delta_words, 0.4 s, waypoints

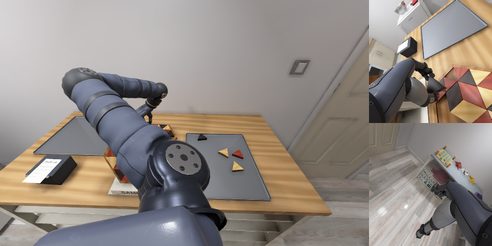R 577 183 -202, 0 100 0, 98 0 18, 96, tips 15 -12 123, 21 106 124, 4 106 125, -13 107 122, -28 104 102. L -219 460 590, 0 100 0, 98 0 18, 36, tips 15 -21 124, 24 -72 125, 6 -72 125, -10 -42 56, -22 -42 51. Base. Head 80 37. Camera 597, 0 61 80, 100 0 0

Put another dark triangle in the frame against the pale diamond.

R right 0 L right 14 down 21 near 1 tipaway 0 close 14t501491498i499506499m500505499r500500500l501500500 B500500500 E500500
